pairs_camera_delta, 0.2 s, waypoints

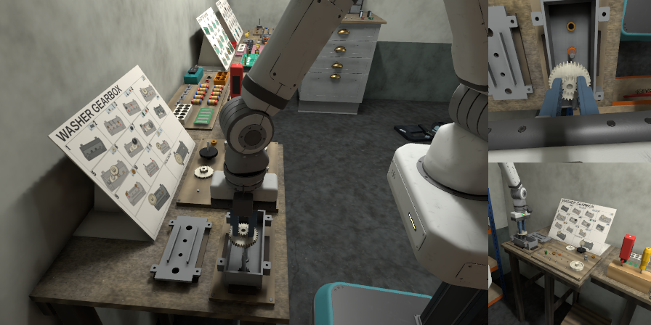R -1 127 573, -2 82 58, 100 5 -4, 19. Base. Camera 517, 1 -82 -57

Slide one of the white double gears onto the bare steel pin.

position x=+4 y=+14 z=-1 rotation rx=-0.7 ry=+1.2 rz=+0.5 grip=-6 | base forward=+0 left=+0 turn_left=+0.0
